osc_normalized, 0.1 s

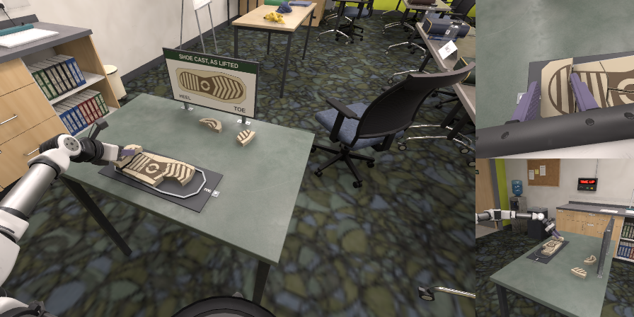R 879 288 61, 68 -31 -67, -41 -91 0, 47. Base. Head -9 44. Camera 251 -13 578, 71 -11 -69, -16 -99 0

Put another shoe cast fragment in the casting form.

[0.001, 0.005, -0.005, 0.016, 0.012, -0.001, 0.25, 0.000, 0.000, 0.000, 0.000, 0.000]
